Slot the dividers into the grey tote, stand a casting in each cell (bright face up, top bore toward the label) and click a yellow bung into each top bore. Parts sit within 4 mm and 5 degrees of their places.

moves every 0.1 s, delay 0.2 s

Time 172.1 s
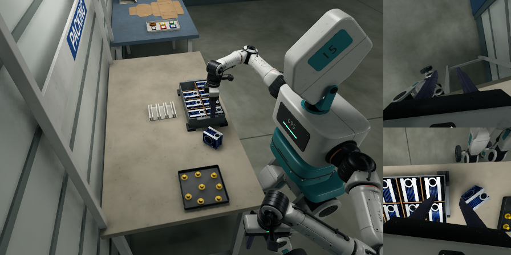C544 R530736510500600501488501401080e574678567 L561731337500600500400500497060e626683305

R504503455499534500500e470479475
R505507464499521500500
R504508476499509500500
R503505488499503500500
hold
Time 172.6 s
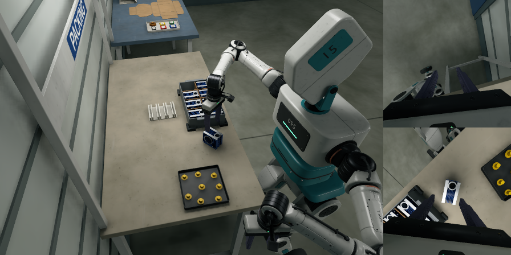C544 R531738487500600501437501422080e559667555 L561731337500600500400500497060e626683305

hold
hold
R500510500
R501521499
R501526500
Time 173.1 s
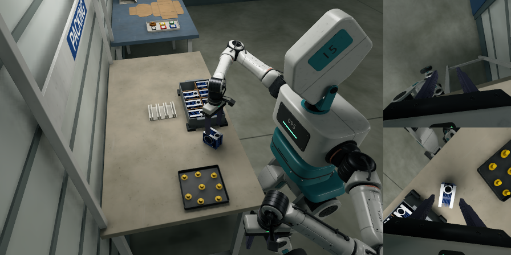C544 R532739485500600500436500423080e559667555 L561731337500600500400500497060e627683305

R500524500
R500517500
R500509500500500501460
R500504500500500500460
R500501500500500500460
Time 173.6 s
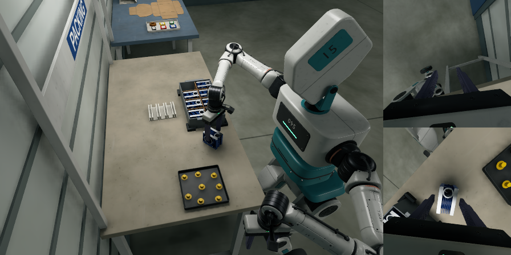C544 R532751485500600500436500423080e557671554 L561731337500600500400500497060e627683305

R500500500500500500460
R500500500500499500490
R500500500500500500490
R500498500500500500490
R500491500
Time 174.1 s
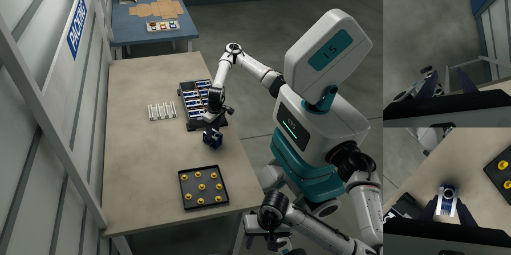C544 R532751485500600500436500423055e557671554 L561731337500600500400500497060e627683305

R499481501
R498467505500498500500e508490505
R496456511500495500500e512489508
R492454523500492500500
R487459536500489500500
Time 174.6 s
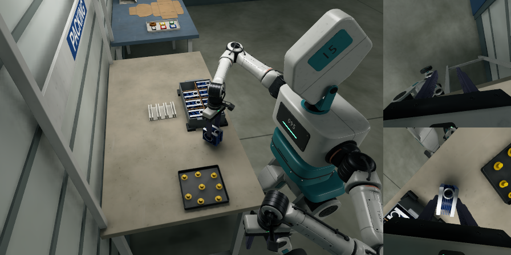C544 R531740486500600500438500421055e561668556 L561731337500600500400500497060e627683305

R483472547500486500500
R481484554501484500500
R480493557501484501500
R479498558501485501500
R479500559501485500500
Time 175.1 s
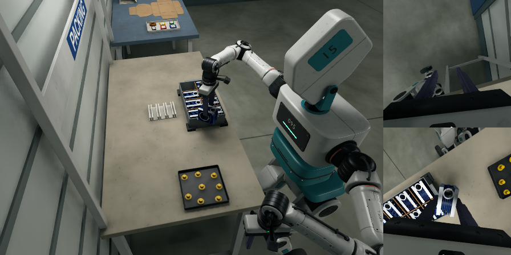C544 R525725507501600499456500410055e571673564 L561731337500600500400500497060e627683305

R479501559501484500500
R479501558501484501500
R479500558501484501500
R480500559501484501500
R479501559502485501500
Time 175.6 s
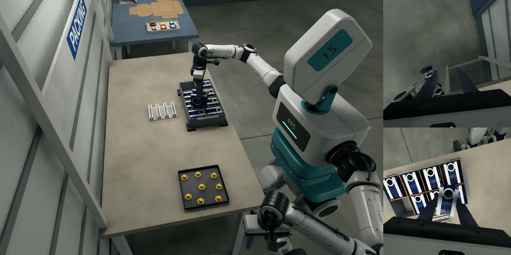C544 R514724539500600499485499401055e579680569 L561731337500600500400500497060e627683305

R478502558502485501500
R479502557502486500500e487488493 Le500500499
R480503555502490501500e484486491
R481504550502493501500e481485487
R486506539
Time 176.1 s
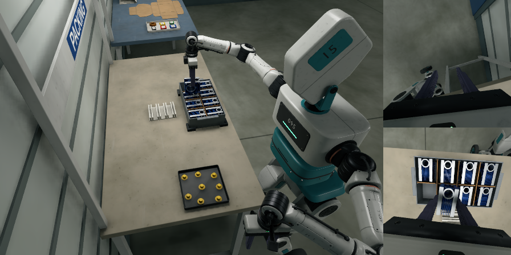C544 R503725573501600498516498401055e574676566 L561731337500600500400500497060e627683305

R490506526502499501500
R495504514
R498501505
hold
hold
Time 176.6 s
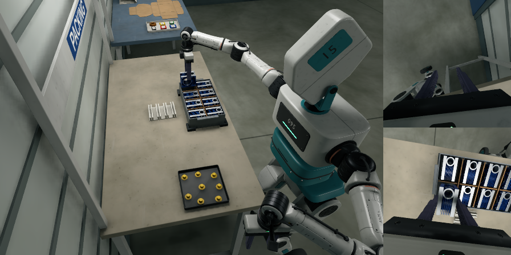C544 R498728588500600499520499402055e567673562 L561731337500600500400500497060e626684305

R500504500
R501510501
R501517501
R500522500
R500528499
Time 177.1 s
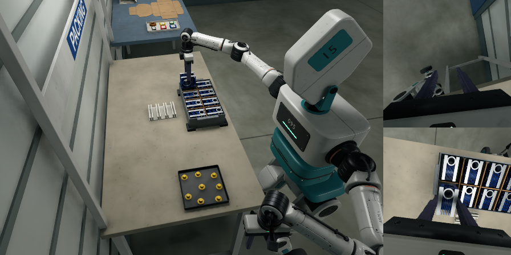C544 R498730589500600500520500402055e568674562 L561731337500600500400500497060e626684305

R500532500500500500500
R500529500
R500523500
R500514500
R500508500500500500510
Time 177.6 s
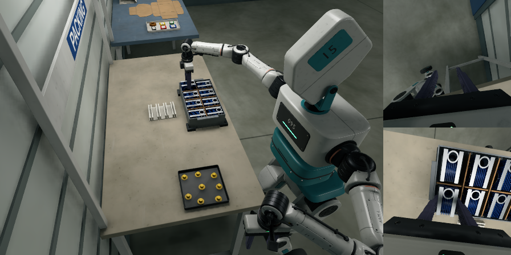C544 R498747589501600500520500402055e569679564 L561731337500600500400500497060e626684305

R500503500500500500505
hold
hold
hold
hold
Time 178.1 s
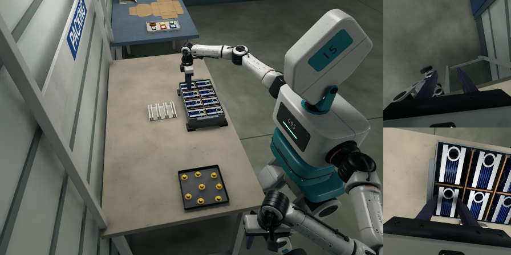C544 R498751589501600500520500402060e568679563 L561731337500600500400500497060e626684305

hold
hold
R500491500
R500481500
R500471498
R500465494500500500464
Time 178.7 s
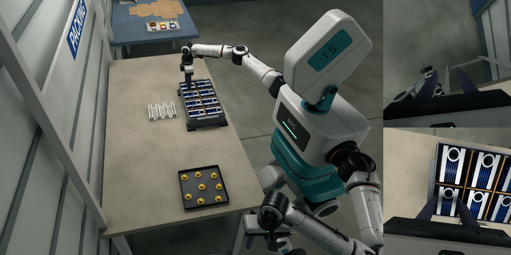C544 R498747589500600500520500402060e569679564 L561731337500600500400500497060e626684305

R500472477
R500484460
R501493447
R501497440
R501500436499501499500e498496498
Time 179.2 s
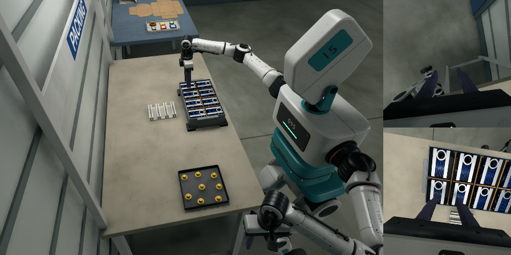C544 R498734573500600501520501402043e572677565 L561731337500600500400500497060e626684305

R501501435e492493495
R500500435e491491493
R501501436499501500500e485493490
R501500436e483490487
R501501435498501500500
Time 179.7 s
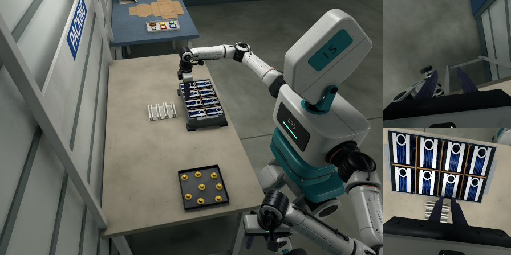C544 R497734538500600502519501402024e567674562 L561731337500600500400500497060e626684305

R500500435
R501501436499501499500
R501501436
R500500436499501500500
R500500436e475487465
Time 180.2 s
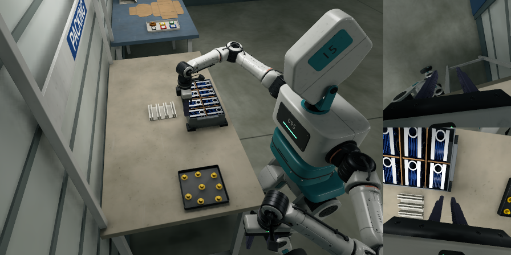C544 R497734506500600501517501401024e557669554 L561731337500600500400500497060e626684305

R501500437499501500500e476487461
R500500437
R500501437499501500500
R501503437
R501505437499501501500
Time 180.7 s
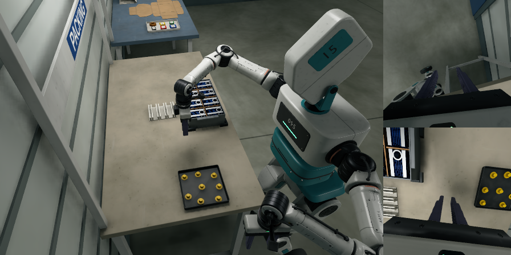C544 R496734471501600501515500401024e543663533 L561731337500600500400500497060e626684305

R500510438
R500514440
R500521447e494508451
R500527456500501501500
R500527473
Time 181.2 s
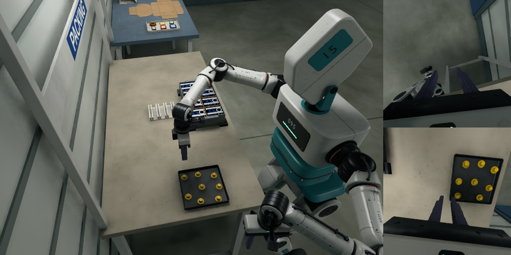C544 R496740437501600500514500401024e533664505 L561731337500600500400500497060e626684305

R499522488
R499512498
R499504500
hold
hold
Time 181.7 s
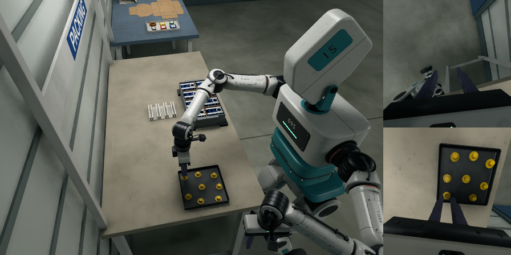C544 R496750427500600501513501401024e532670491 L561731337500600500400500497060e626684305

hold
hold
hold
R500499501
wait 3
R500510500
R501519501
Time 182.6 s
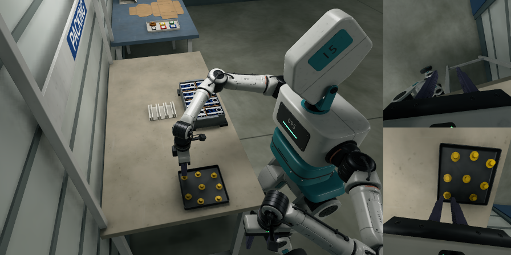C544 R496750427500600500513500401024e532670491 L561731337500600500400500497060e626684305

R501524501
R500522500
R500515499
R500508500500500500476
hold
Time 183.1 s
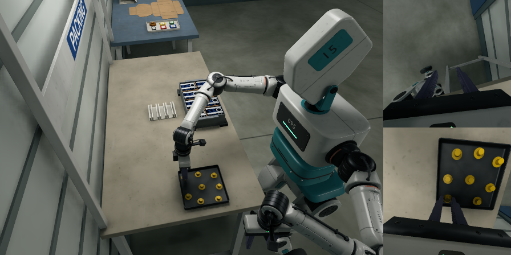C544 R496760427500600500513500401024e531675491 L561731337500600500400500497060e626684305

R500501500
R500501500
hold
hold
R500500500
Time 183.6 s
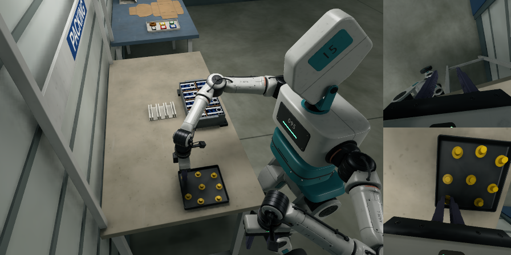C544 R496761427500600500513500401014e531675491 L561731337500600500400500497060e626684305

R500493500
R500483500
R500469503
R500458508
R501456522
R502461538500499499500
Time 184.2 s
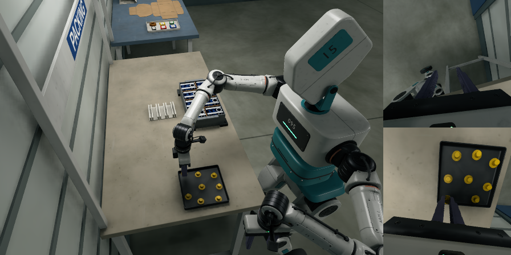C544 R496749429499600500513500401014e532669494 L561731337500600500400500497060e626684305

R502474551
R502487558
R501495561e513496553
R501499562501499499500e516500551
R502500562e519503549
